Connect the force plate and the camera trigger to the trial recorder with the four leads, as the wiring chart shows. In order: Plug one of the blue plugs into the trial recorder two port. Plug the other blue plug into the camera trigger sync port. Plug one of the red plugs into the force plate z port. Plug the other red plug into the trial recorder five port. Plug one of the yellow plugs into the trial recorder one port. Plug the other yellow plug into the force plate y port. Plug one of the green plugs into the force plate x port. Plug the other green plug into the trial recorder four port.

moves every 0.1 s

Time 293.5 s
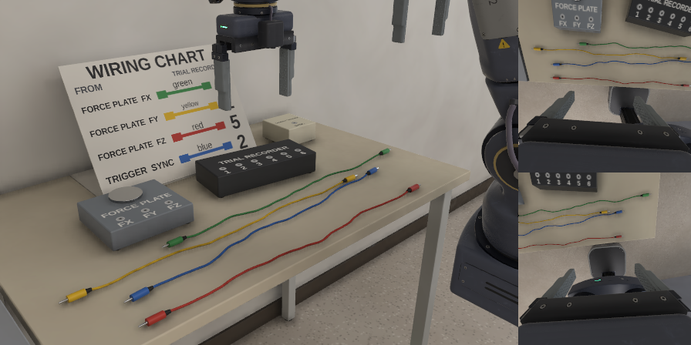C524 R572538485500600500577500563110e634476437 L499555443500600500577500564110e550476387

R502499500 L501499500
B504504501
B513513502
R499500500 B523523503
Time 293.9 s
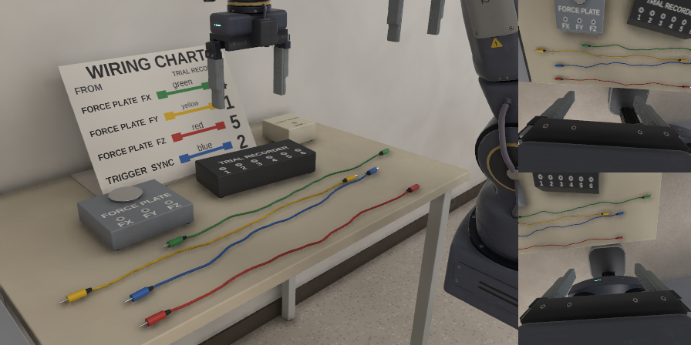C524 R568538486500600500577500564110e631476438 L495555443500600500577500564110e547476387

B530530504
B530531505
B525526504
B513513502
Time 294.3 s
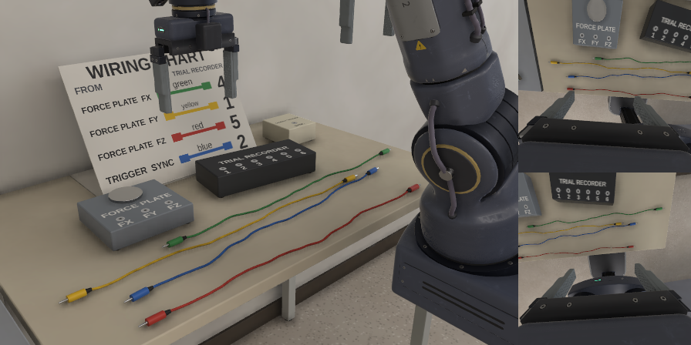C524 R549539486501600500576499565110e613476439 L476556443501600500576500565110e530477388

hold
L506497500
hold
hold
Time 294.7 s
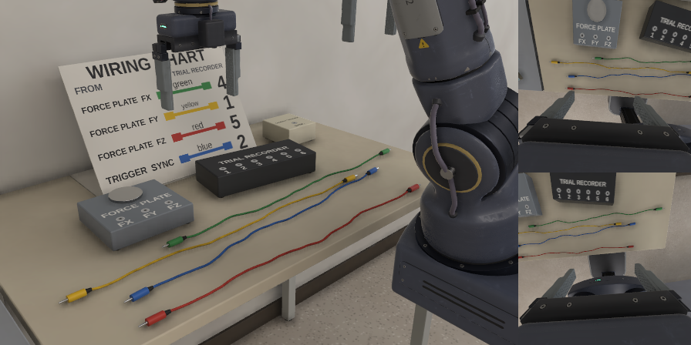C524 R550538486500600500576500565110e613476439 L477555443500600500576500565110e530476388

hold
hold
hold
R512499497500500500460 L501502498500500500460
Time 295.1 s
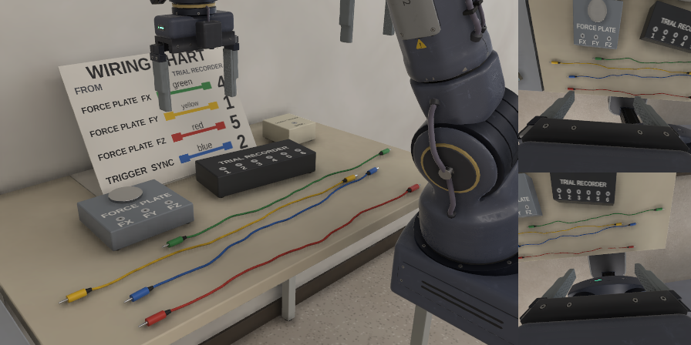C524 R550538486500600500576500565110e612476439 L477555443500600500576500565110e529476388

R522498494500499500460 L499506496500501500460
R535497491500495500460 L499510493500504500460
R543497489500491500500 L499512492500508500500
R545497488500486500500 L499512492500512501460
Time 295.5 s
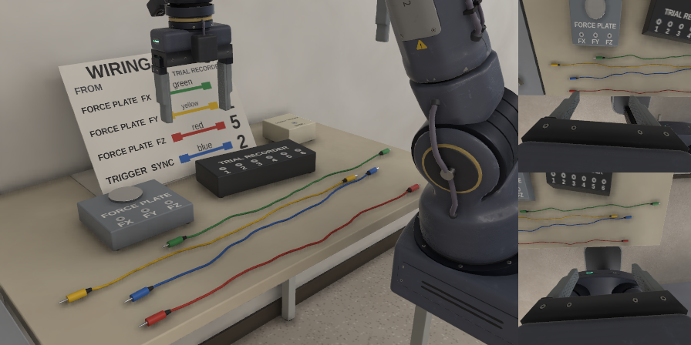C524 R565537482500600500570500572092e627473438 L476560440501600500581500558085e529477388

R541496489500483500460 L498511493500514501460
R539497490500481499460 L497510492499515500460
R538497490500481499464 L497510492497515499471
R538497491500480499500 L498510491494515498500
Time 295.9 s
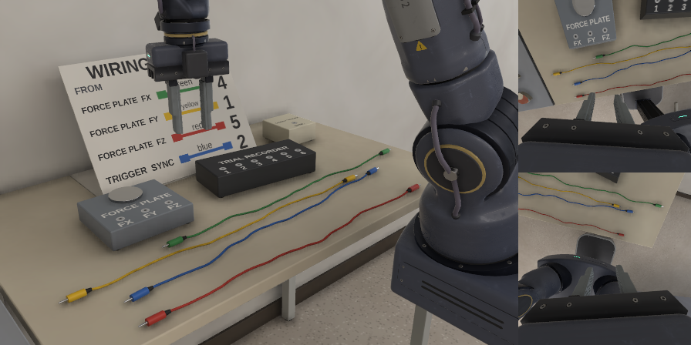C524 R581536478499600500547500588035e649471443 L474565436501600497592500539034e527477388

R539498492500480499500 L498509491491516497500
R539500495500481500500 L497509491490515497500
R539501499500481500500 L497509490489515497500
R538503505501481499500 L497508490488515498500
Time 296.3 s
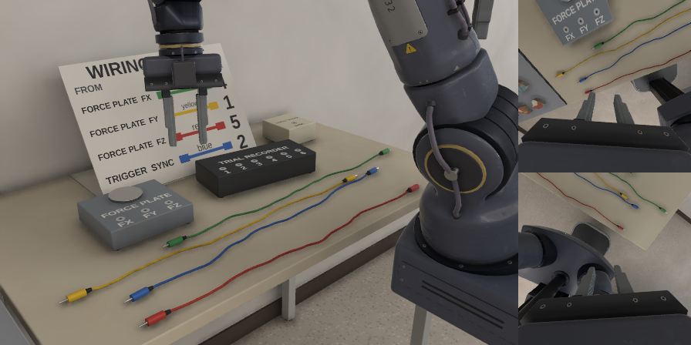C524 R597537477499600500520500598034e667475445 L473569432504598481599500516034e522480393

R536506511501481499500 L497508491488515499500
R533508517500481499500e515509489 L497509491488515500500
R529510522500481499500e510506495 L497509490488516500500
R524513525500481500500e507502503 L496509490489516501500
